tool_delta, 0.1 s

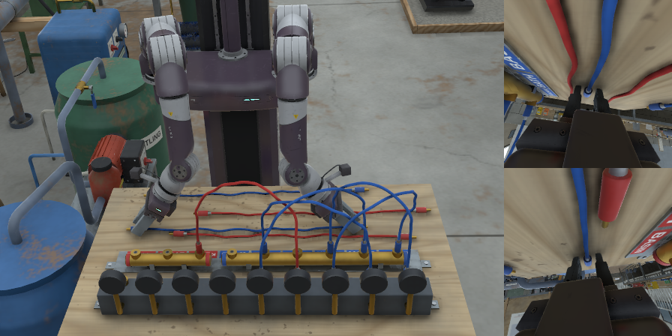R -354 1065 1300, -62 78 -3, 4 -1 -100, 29. L 202 1065 1273, 67 74 -5, 6 2 100, 26. Base. Camera 1084, -3 57 82, 100 5 0

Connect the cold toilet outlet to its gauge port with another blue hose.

R500500501500500500471 L500500501500500500474 B500500500
